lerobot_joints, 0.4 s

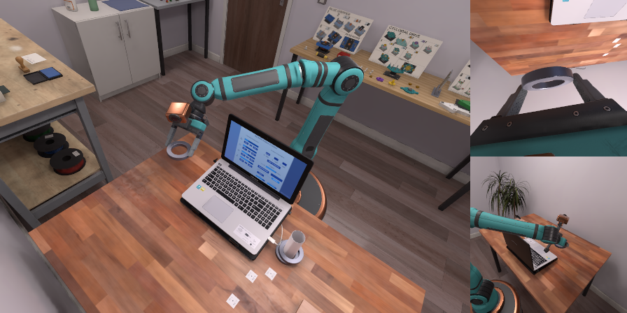R joints 55 -12 116 47 55 -75, 492 -385 245, 74 -1 -67, 2 100 1, 91. Base. Camera 1045 27 916, -66 -23 -71, -42 90 11
{"j1.pos": 55.3, "j2.pos": -12.0, "j3.pos": 115.6, "j4.pos": 47.5, "j5.pos": 54.8, "j6.pos": -75.0, "grip.pos": 83, "forward.pos": 0.0, "left.pos": 0.0, "turn_left.pos": 0.0}

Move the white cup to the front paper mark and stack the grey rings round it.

{"j1.pos": 40.0, "j2.pos": -21.0, "j3.pos": 120.2, "j4.pos": 24.4, "j5.pos": 37.1, "j6.pos": -33.1, "grip.pos": 75, "forward.pos": 0.0, "left.pos": 0.0, "turn_left.pos": 0.0}
